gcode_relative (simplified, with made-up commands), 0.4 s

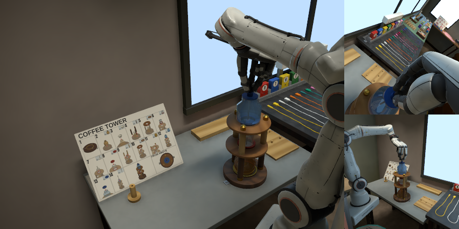R 385 -253 433, 1 0 -100, -18 -98 0, 7, tips 22 51 177, 34 78 178, 9 81 179, -15 61 80, -31 59 72. Base. Camera -84 663 935, 59 -62 -52, -75 -66 -7

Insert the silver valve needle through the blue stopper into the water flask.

G91 G1 X-0.6 Y0.0 Z-8.5 A0.0 B0.0 C0.0 S0.0
